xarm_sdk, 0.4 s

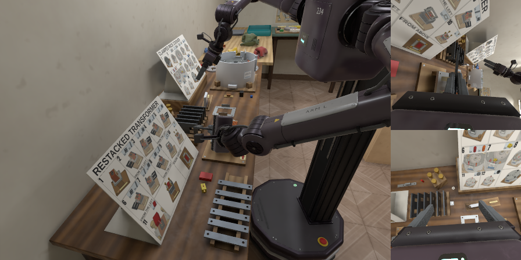R 500 -271 245, 48 -13 -87, -27 -96 0, 110. L 479 144 191, 27 -87 -41, -12 -45 88, 6. Base. Camera 514 775 629, 3 -82 -57, -100 0 -6
right.set_servo_cartesian([499.9, -270.9, 245.4, -179.8, -30.1, -15.9])
right.set_gripper_position(850)
left.set_servo_cartesian([479.4, 144.3, 191.1, 115.0, -13.4, 11.1])
left.set_gripper_position(45)
base.move(0.0, 0.0, 0.0)

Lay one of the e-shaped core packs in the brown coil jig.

right.set_servo_cartesian([499.9, -271.1, 245.2, -179.7, -30.1, -15.9])
left.set_servo_cartesian([441.1, 157.4, 118.1, 100.1, -5.4, 13.9])
left.set_gripper_position(4)
base.move(0.1, 0.1, 0.0)
